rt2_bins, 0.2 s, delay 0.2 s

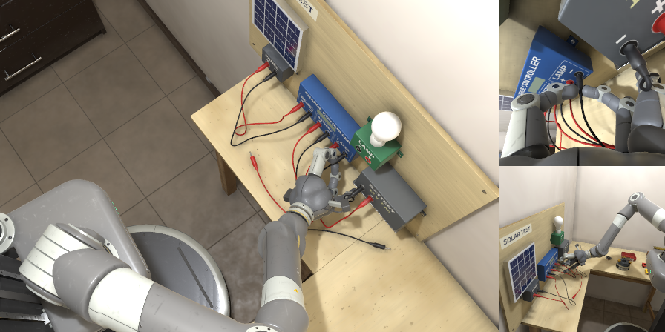R 662 -31 125, 84 41 -35, -4 -60 -80, 4, tips 0 -18 158, 30 101 174, 0 10 161, -30 97 175. Base. Camera 272 -275 1388, 15 26 -95, 85 -52 0

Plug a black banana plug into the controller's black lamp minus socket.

0 129 128 128 128 128 128 255 128 128 128 128 125 129 128 128 128 128 128 128 128 128 128
